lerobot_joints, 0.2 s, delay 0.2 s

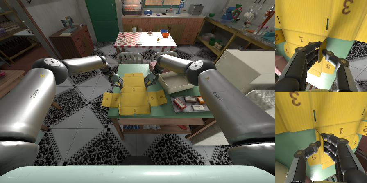R joints 91 6 -132 37 -39 46 51, 735 -90 64, 4 37 -93, -7 93 36, 0, tips 0 -8 144, 23 7 146, 0 7 146, -23 7 146. L joints 93 18 -127 50 -41 37 50, 723 157 63, 8 -37 -93, -2 93 -37, 0, tips 0 10 145, 23 -7 147, 0 -6 147, -23 -7 147. Torso joints 717. Base. Head 0 49. Camera 135 0 660, 66 0 -75, 0 -100 0
{"right_j1.pos": 91.0, "right_j2.pos": 5.6, "right_j3.pos": -132.4, "right_j4.pos": 37.0, "right_j5.pos": -39.4, "right_j6.pos": 46.1, "right_j7.pos": 50.6, "right_grip.pos": 0, "right_thumb_x.pos": 0.0, "right_thumb_y.pos": -8.3, "right_thumb_z.pos": 144.4, "right_index_x.pos": 23.0, "right_index_y.pos": 7.3, "right_index_z.pos": 146.3, "right_middle_x.pos": 0.0, "right_middle_y.pos": 7.4, "right_middle_z.pos": 146.0, "right_ring_x.pos": -23.0, "right_ring_y.pos": 7.2, "right_ring_z.pos": 146.3, "left_j1.pos": 93.3, "left_j2.pos": 18.2, "left_j3.pos": -127.0, "left_j4.pos": 50.3, "left_j5.pos": -41.2, "left_j6.pos": 37.1, "left_j7.pos": 50.4, "left_grip.pos": 0, "left_thumb_x.pos": 0.0, "left_thumb_y.pos": 10.5, "left_thumb_z.pos": 144.8, "left_index_x.pos": 23.0, "left_index_y.pos": -6.6, "left_index_z.pos": 146.9, "left_middle_x.pos": 0.0, "left_middle_y.pos": -6.4, "left_middle_z.pos": 147.0, "left_ring_x.pos": -23.0, "left_ring_y.pos": -7.0, "left_ring_z.pos": 146.6, "t1.pos": 716.7, "forward.pos": 0.0, "left.pos": 0.0, "turn_left.pos": 0.0, "pan.pos": -0.1, "tilt.pos": 48.7}

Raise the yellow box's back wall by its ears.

{"right_j1.pos": 91.4, "right_j2.pos": 6.2, "right_j3.pos": -131.8, "right_j4.pos": 38.3, "right_j5.pos": -39.6, "right_j6.pos": 45.3, "right_j7.pos": 50.5, "right_grip.pos": 0, "right_thumb_x.pos": 0.0, "right_thumb_y.pos": 11.3, "right_thumb_z.pos": 133.4, "right_index_x.pos": 23.0, "right_index_y.pos": -3.1, "right_index_z.pos": 141.8, "right_middle_x.pos": 0.0, "right_middle_y.pos": -3.4, "right_middle_z.pos": 141.2, "right_ring_x.pos": -23.0, "right_ring_y.pos": -3.3, "right_ring_z.pos": 141.1, "left_j1.pos": 93.3, "left_j2.pos": 18.2, "left_j3.pos": -127.0, "left_j4.pos": 50.4, "left_j5.pos": -41.1, "left_j6.pos": 37.0, "left_j7.pos": 50.4, "left_grip.pos": 0, "left_thumb_x.pos": 0.0, "left_thumb_y.pos": -10.5, "left_thumb_z.pos": 133.8, "left_index_x.pos": 23.0, "left_index_y.pos": 5.4, "left_index_z.pos": 140.9, "left_middle_x.pos": 0.0, "left_middle_y.pos": 5.6, "left_middle_z.pos": 141.0, "left_ring_x.pos": -23.0, "left_ring_y.pos": 2.0, "left_ring_z.pos": 141.6, "t1.pos": 716.7, "forward.pos": 0.1, "left.pos": 0.0, "turn_left.pos": 0.0, "pan.pos": 0.0, "tilt.pos": 48.7}
